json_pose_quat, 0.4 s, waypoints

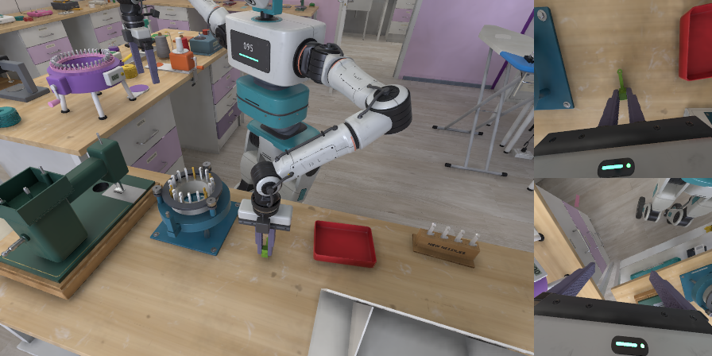R 375 -332 304, 0 0 -100, 0 100 0, 128. L 427 409 32, 0 0 -100, -62 79 0, 17. Base. Camera 744 759 685, -52 -57 -64, -75 66 2
{"right": {"position": [0.375, -0.332, 0.304], "rotation": [0.000, 0.000, 1.000, 0.000], "gripper": 0.128}, "left": {"position": [0.427, 0.409, 0.032], "rotation": [0.001, 0.326, -0.945, -0.002], "gripper": 0.017}, "base": [0.000, 0.000, 0.000]}

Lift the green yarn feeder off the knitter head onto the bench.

{"right": {"position": [0.375, -0.333, 0.303]}, "left": {"position": [0.428, 0.409, 0.028], "rotation": [-0.001, 0.326, -0.946, -0.001], "gripper": 0.030}, "base": [0.000, 0.000, 0.001]}
